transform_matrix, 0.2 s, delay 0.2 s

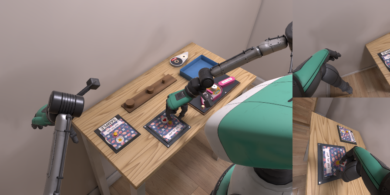R 412 -260 845, 1 0 -100, 71 71 0, 10, tips 15 29 124, 15 65 125, 6 43 74, -10 40 66, -21 39 59. L 583 133 1065, 0 0 -100, -100 0 0, 96, tips 15 12 123, 21 -106 124, 4 -106 125, -13 -107 122, -28 -104 102. Base. Camera 113 349 1682, 40 -55 -73, -81 -58 -1
right matrix: -0.709 0.705 0.007 0.412 0.705 0.709 -0.003 -0.260 -0.007 0.003 -1.000 0.845; gripper: 0.010; thumb: 0.015 0.029 0.124; index: 0.015 0.065 0.125; middle: 0.006 0.043 0.074; ring: -0.010 0.040 0.066; little: -0.021 0.039 0.059
left matrix: 0.001 -1.000 0.000 0.583 -1.000 -0.001 0.001 0.133 -0.001 0.000 -1.000 1.065; gripper: 0.096; thumb: 0.015 0.012 0.123; index: 0.021 -0.106 0.124; middle: 0.004 -0.106 0.125; ring: -0.013 -0.107 0.122; little: -0.028 -0.104 0.102
base: 0.000 0.000 0.000

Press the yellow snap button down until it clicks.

right matrix: -0.709 0.705 0.005 0.412 0.705 0.709 -0.004 -0.260 -0.007 0.001 -1.000 0.836; index: 0.015 0.064 0.125
left matrix: 0.001 -1.000 -0.001 0.583 -1.000 -0.001 0.001 0.133 -0.001 0.001 -1.000 1.064
